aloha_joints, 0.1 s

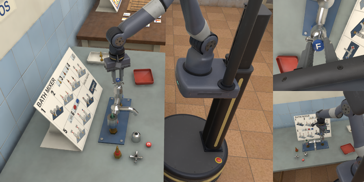R joints -26 37 80 0 63 -88, 495 209 1008, 0 0 -100, 91 40 0, 24. Torso joints 549. Base. Camera 430 1111 1732, -2 -75 -66, -100 1 2
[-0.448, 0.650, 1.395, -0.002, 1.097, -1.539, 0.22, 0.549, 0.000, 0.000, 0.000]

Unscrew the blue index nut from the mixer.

[-0.449, 0.650, 1.394, -0.003, 1.098, -2.009, 0.00, 0.549, 0.000, 0.000, 0.000]
